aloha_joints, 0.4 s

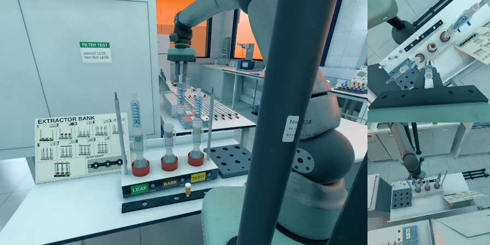R joints -29 26 0 73 7 88 -135, 497 283 460, -17 5 -99, 30 95 0, 17. Torso joints 567. Base. Camera -281 272 569, 93 0 -36, 0 -100 1
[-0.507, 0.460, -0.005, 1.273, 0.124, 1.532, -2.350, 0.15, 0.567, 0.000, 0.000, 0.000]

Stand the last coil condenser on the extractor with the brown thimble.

[-0.583, 0.406, 0.100, 1.381, 0.061, 1.501, -2.542, 0.00, 0.567, 0.000, 0.000, 0.000]
